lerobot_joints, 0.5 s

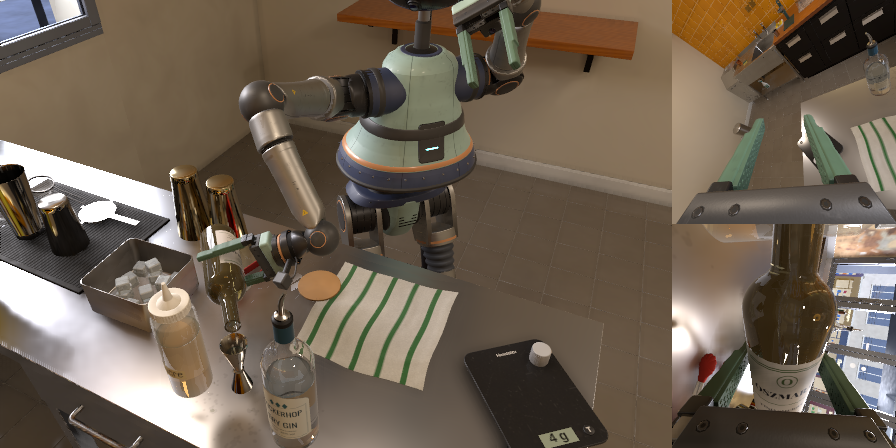R joints -56 135 17 91 71 -99 -125, 381 -591 122, -29 -89 -35, -13 -33 94, 76. L joints 145 -17 -106 37 -72 64 3, 549 -147 530, 84 -27 -47, -52 -65 -56, 52. Torso joints 382. Camera 1181 -593 821, -75 24 -61, 32 95 -2
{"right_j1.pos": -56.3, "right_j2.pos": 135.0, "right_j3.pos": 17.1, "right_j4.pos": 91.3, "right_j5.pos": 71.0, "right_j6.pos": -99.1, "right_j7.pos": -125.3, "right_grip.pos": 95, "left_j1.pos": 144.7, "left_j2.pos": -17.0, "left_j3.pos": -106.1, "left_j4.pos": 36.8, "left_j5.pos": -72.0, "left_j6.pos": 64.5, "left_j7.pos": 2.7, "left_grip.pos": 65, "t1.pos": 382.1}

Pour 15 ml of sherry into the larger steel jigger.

{"right_j1.pos": -56.0, "right_j2.pos": 135.1, "right_j3.pos": 17.1, "right_j4.pos": 91.5, "right_j5.pos": 71.1, "right_j6.pos": -99.5, "right_j7.pos": -125.6, "right_grip.pos": 82, "left_j1.pos": 144.9, "left_j2.pos": -16.6, "left_j3.pos": -106.1, "left_j4.pos": 37.6, "left_j5.pos": -72.0, "left_j6.pos": 64.3, "left_j7.pos": 3.1, "left_grip.pos": 66, "t1.pos": 382.5}
